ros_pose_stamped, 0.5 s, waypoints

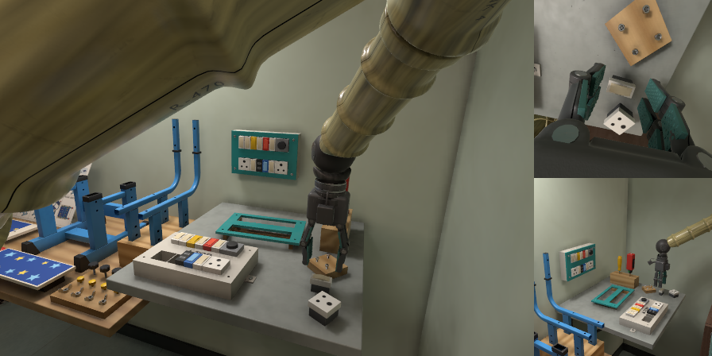R 653 -414 77, -1 0 -100, 17 -99 -1, 58. Base. Camera 104 -576 394, 84 48 -25, 50 -87 3
pose: {position: {x: 0.6533, y: -0.4140, z: 0.0769}, orientation: {x: -0.996, y: -0.086, z: 0.004, w: 0.002}}
gripper: {position: 0.0578}
base: {forward: 0.0000, left: 0.0000, turn_left: 0.000}

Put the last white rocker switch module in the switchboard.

pose: {position: {x: 0.6525, y: -0.4151, z: 0.0411}, orientation: {x: -0.997, y: -0.082, z: 0.001, w: -0.003}}
base: {forward: 0.0001, left: 0.0000, turn_left: 0.000}
